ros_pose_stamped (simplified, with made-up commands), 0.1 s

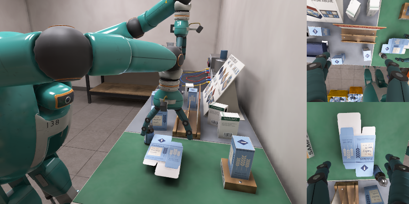R 526 2 97, -1 -1 -100, -100 -1 1, 126, tips 0 -75 146, 12 74 147, -12 74 147. L 531 272 295, 0 0 -100, 0 -100 0, 126, tips 0 75 145, 12 -74 147, -12 -74 147. Base. Camera 599 -563 411, -19 92 -35, 98 21 1
right_pose: {position: {x: 0.5255, y: 0.0021, z: 0.0968}, orientation: {x: 0.710, y: -0.704, z: 0.000, w: 0.007}}
right_gripper: {position: 0.1261}
right_thumb: {thumb_x: 0.0000, thumb_y: -0.0750, thumb_z: 0.1456}
right_index: {index_x: 0.0115, index_y: 0.0737, index_z: 0.1467}
right_middle: {middle_x: -0.0115, middle_y: 0.0737, middle_z: 0.1467}
left_pose: {position: {x: 0.5313, y: 0.2723, z: 0.2948}, orientation: {x: -1.000, y: 0.000, z: 0.000, w: 0.002}}
left_gripper: {position: 0.1261}
left_thumb: {thumb_x: 0.0000, thumb_y: 0.0751, thumb_z: 0.1454}
left_index: {index_x: 0.0115, index_y: -0.0741, index_z: 0.1465}
left_middle: {middle_x: -0.0115, middle_y: -0.0741, middle_z: 0.1465}
base: {forward: 0.0000, left: 0.0000, turn_left: 0.000}

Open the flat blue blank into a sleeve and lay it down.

right_pose: {position: {x: 0.5250, y: 0.0010, z: 0.0928}, orientation: {x: 0.711, y: -0.704, z: 0.000, w: 0.008}}
right_thumb: {thumb_x: 0.0000, thumb_y: -0.0749, thumb_z: 0.1456}
right_index: {index_x: 0.0115, index_y: 0.0736, index_z: 0.1468}
right_middle: {middle_x: -0.0115, middle_y: 0.0736, middle_z: 0.1468}
base: {forward: -0.0001, left: -0.0003, turn_left: 0.000}
